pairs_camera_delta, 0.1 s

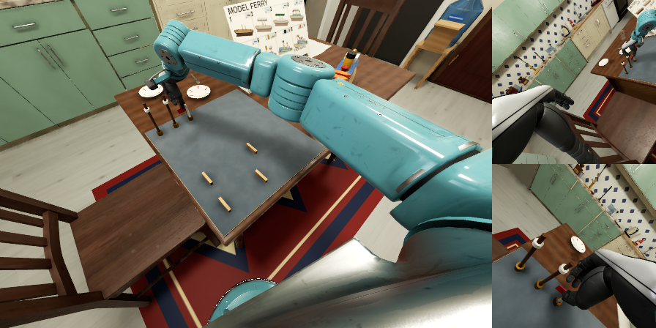R -222 -203 578, 4 54 84, -66 -62 43, 16, tips 15 31 125, 24 63 126, 6 63 125. L -464 11 42, 0 58 81, 43 73 -53, 96, tips 15 12 123, 21 -106 124, 4 -106 125. Base. Head -26 54. Camera 440, 0 -58 -81

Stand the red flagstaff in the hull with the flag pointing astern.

R: position x=-1 y=+8 z=+10 rotation rx=+0.5 ry=-0.2 rz=-0.4 grip=-1 thumb thumb_x=+0 thumb_y=+2 thumb_z=+0 index index_x=+0 index_y=-2 index_z=+0 middle middle_x=+0 middle_y=-1 middle_z=+0 | L: position x=+0 y=+0 z=+0 | base forward=+0 left=+0 turn_left=+0.0 | head pan=+0.1 tilt=+0.0
